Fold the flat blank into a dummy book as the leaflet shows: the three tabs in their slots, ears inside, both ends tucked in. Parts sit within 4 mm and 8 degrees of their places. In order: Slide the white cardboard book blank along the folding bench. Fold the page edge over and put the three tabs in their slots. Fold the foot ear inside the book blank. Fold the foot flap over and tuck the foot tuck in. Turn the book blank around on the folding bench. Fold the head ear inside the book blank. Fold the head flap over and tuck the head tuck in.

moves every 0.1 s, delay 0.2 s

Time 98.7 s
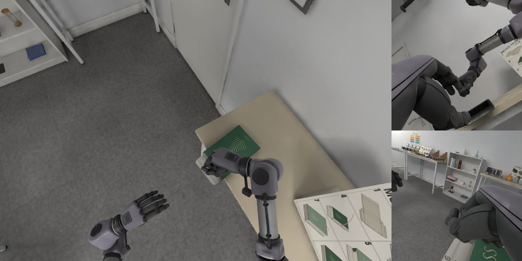C570 R507680281450585485429469563000t535565602i522542564m505540564r489537559l473536555e550652194 L468684249580540544465591481039t515480624i523426626m505426625r487425622l466425610e437647163 E492569

B526449505
B522457504
B517468503
B510480502
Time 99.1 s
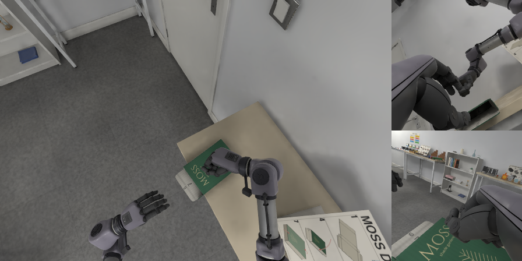C569 R507680281450585485429469563000t535565602i522542564m505540564r489537559l473536555e550652194 L468684249580540544465592481039t515480624i523426626m505426625r487425622l466425610e436647163 E492569

B504491501
hold
hold
hold
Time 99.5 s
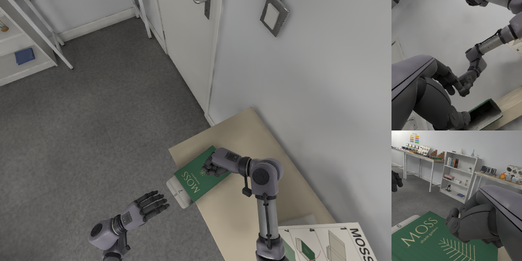C570 R507680281450585485429469563000t535565602i522542564m505540564r489537559l473536555e550652194 L468684249580540544465592481039t515480624i523426626m505426625r487425622l466425610e436647163 E492569

hold
hold
hold
R500501501 L502500498
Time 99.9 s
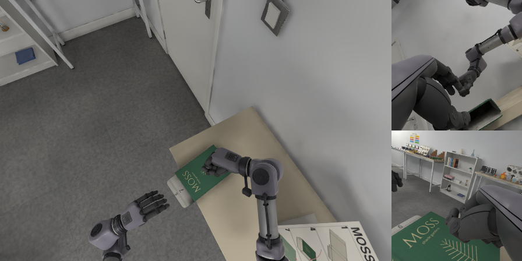C570 R507680281450585485429469563000t535565602i522542564m505540564r489537559l473536555e550652194 L468684249580540544465592481039t515480624i523426626m505426625r487425622l466425610e436647163 E492569

R505506507502496497500 L512498489503504501500
R508513510503494496500 L524496480505508502500
R502521503501499499500 L534499481504511502500
R495525492498505503500 L538502486501512503500
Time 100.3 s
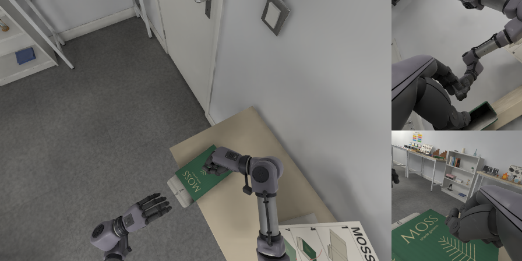C570 R508682283453587485425470559000t535565602i522542564m505540564r489537559l473536555e553653198 L473683245582540541462592486039t515480624i523426626m505426625r487425622l466425610e439646161 E492569

R493517489497505503500 L537508496496511504500
L535511505492510504500
R500500501 L523508509494507503500
hold
